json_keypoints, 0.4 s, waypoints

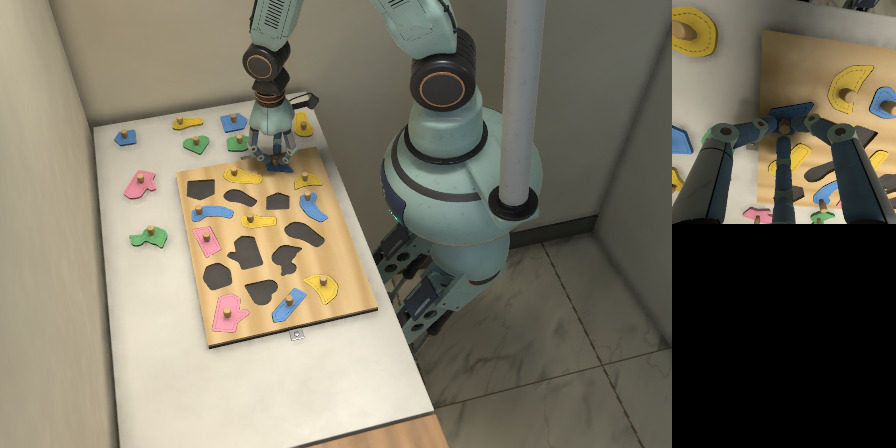R 275 -127 41, 0 0 -100, 39 92 0, 20, tips 0 -18 146, 16 9 146, -15 8 146. Base. Camera 462 1026 1103, -18 -65 -74, -96 27 0
{"arm": {"points": [275.9, -127.6, 160.7, 267.7, -145.9, 40.7, 283.3, -109.1, 40.7], "thumb": [0.0, -18.2, 146.3], "index": [16.2, 8.9, 145.9], "middle": [-15.3, 8.2, 146.1]}, "base": [0.0, 0.0, 0.000]}

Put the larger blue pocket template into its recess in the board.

{"arm": {"points": [291.5, -170.9, 187.4, 280.6, -193.7, 67.4, 302.2, -148.0, 67.4], "thumb": [0.0, -23.7, 146.8], "index": [20.2, 11.6, 146.1], "middle": [-20.2, 11.5, 146.7]}}
